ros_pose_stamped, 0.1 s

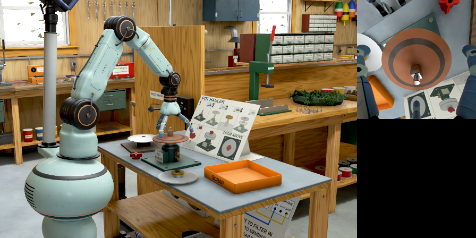R 449 66 145, 0 0 -100, 84 54 0, 142, tips 0 -100 135, 87 49 135, -86 50 135. Base. Camera -618 -1592 615, 55 81 -20, 83 -56 -1
pose: {position: {x: 0.4491, y: 0.0663, z: 0.1451}, orientation: {x: -0.477, y: -0.879, z: -0.001, w: 0.003}}
gripper: {position: 0.1421}
thumb: {thumb_x: 0.0000, thumb_y: -0.0997, thumb_z: 0.1346}
index: {index_x: 0.0866, index_y: 0.0494, index_z: 0.1352}
middle: {middle_x: -0.0865, middle_y: 0.0500, middle_z: 0.1346}
base: {forward: 0.0000, left: 0.0000, turn_left: 0.000}

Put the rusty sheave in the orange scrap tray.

pose: {position: {x: 0.4486, y: 0.0668, z: 0.1149}, orientation: {x: -0.472, y: -0.882, z: -0.001, w: 0.003}}
thumb: {thumb_x: 0.0000, thumb_y: -0.1002, thumb_z: 0.1347}
index: {index_x: 0.0869, index_y: 0.0495, index_z: 0.1349}
middle: {middle_x: -0.0868, middle_y: 0.0501, middle_z: 0.1344}
base: {forward: 0.0001, left: 0.0000, turn_left: 0.000}
